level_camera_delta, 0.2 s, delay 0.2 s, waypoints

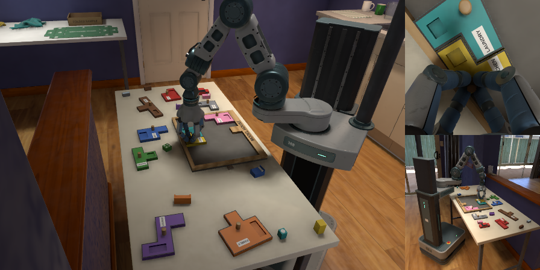R -32 685 1005, 0 100 0, 52 0 -85, 13, tips 0 -16 157, 15 0 157, 0 16 157, -18 0 157. Base. Camera 729, 1 56 83, 100 -3 0

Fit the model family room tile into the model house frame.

R508446477501500500522t500489501i513500500m500512501r489500501 B500500500
